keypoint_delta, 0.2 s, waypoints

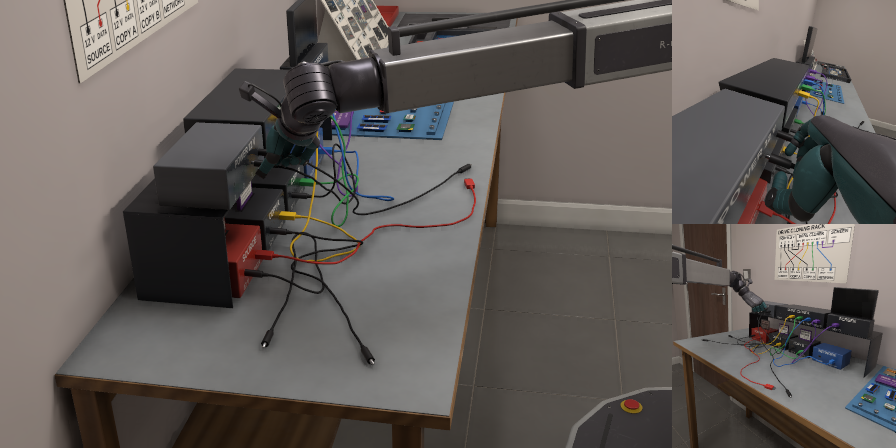R -141 594 1359, -48 87 7, 21 4 98, 10, tips 17 27 104, 18 68 105, 6 36 86, -9 31 79, -18 32 70. Base. Camera 777, -2 46 89, 100 4 0

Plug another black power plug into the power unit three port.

R500501501498499495500500503t500500500i500500500m500500500r500500499l500500500 B500500500
